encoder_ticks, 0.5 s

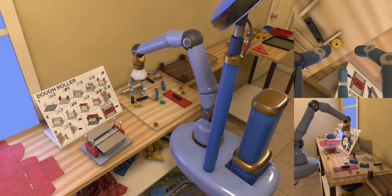R joints 3 23 15 97 -6 61 -100, 518 69 136, 0 1 -100, -40 92 1, 46, tips 0 -31 147, 27 15 146, -27 16 147. Torso joints 516. Base. Camera -396 796 909, 62 -53 -58, -66 -75 -1
2085,2309,2217,3152,1980,2737,907,46,0,-31,147,27,15,146,-27,16,147,516,0,0,2048

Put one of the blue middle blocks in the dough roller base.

2182,2390,2113,3081,2009,2719,1032,46,0,-31,147,27,16,146,-27,15,147,516,0,0,2048
